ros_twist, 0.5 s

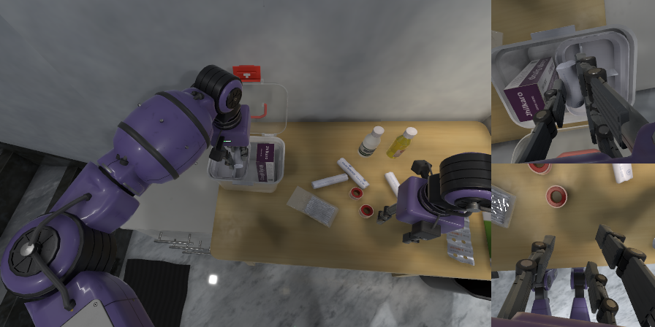R 504 -97 117, 0 0 -100, -27 -96 0, 49. L 656 298 170, 3 1 -100, 0 100 1, 19. Camera 337 186 723, 46 14 -88, 8 -99 -11

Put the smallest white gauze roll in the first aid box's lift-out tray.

right_twist: {linear: {x: 0.000, y: 0.000, z: 0.000}, angular: {x: 0.00, y: 0.00, z: 0.00}}
right_gripper: {position: 0.049}
left_twist: {linear: {x: 0.007, y: 0.006, z: -0.055}, angular: {x: -0.01, y: -0.01, z: 0.02}}
left_gripper: {position: 0.014}
